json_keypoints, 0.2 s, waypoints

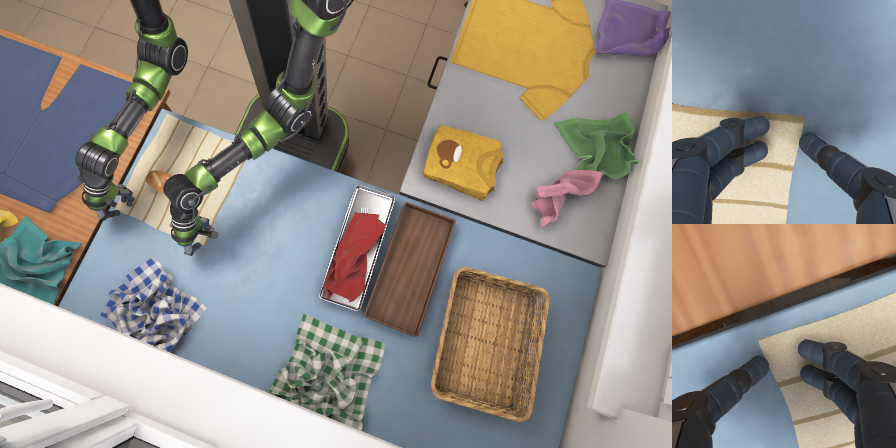R 562 -251 17, 0 0 -100, -97 25 0, 24, tips 0 -21 146, 12 20 147, -12 20 147. L 566 9 17, 0 0 -100, 100 7 0, 24, tips 0 21 145, 12 -20 146, -12 -20 146. Base. Camera 667 463 1268, -22 -7 -97, -35 94 1
{"right": {"points": [561.6, -250.8, 137.2, 583.1, -256.2, 17.2, 540.3, -245.0, 17.1], "thumb": [0.0, -21.2, 145.5], "index": [11.5, 19.9, 146.6], "middle": [-11.5, 20.4, 146.7]}, "left": {"points": [565.6, 9.1, 136.5, 588.0, 10.7, 16.6, 543.7, 7.5, 16.5], "thumb": [0.0, 21.3, 145.1], "index": [11.5, -20.2, 145.9], "middle": [-11.5, -20.2, 146.0]}, "base": [0.0, 0.0, 0.000]}

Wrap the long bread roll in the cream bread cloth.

{"right": {"points": [561.3, -250.3, 134.6, 582.3, -255.6, 14.6, 540.4, -244.6, 14.6], "thumb": [0.0, -19.6, 145.1], "index": [11.5, 18.8, 146.2], "middle": [-11.5, 19.2, 146.2]}, "left": {"points": [565.1, 9.4, 133.9, 587.6, 10.9, 13.9, 543.0, 7.7, 13.9], "thumb": [0.0, 21.6, 145.2], "index": [11.5, -19.5, 146.6], "middle": [-11.5, -20.2, 146.5]}}
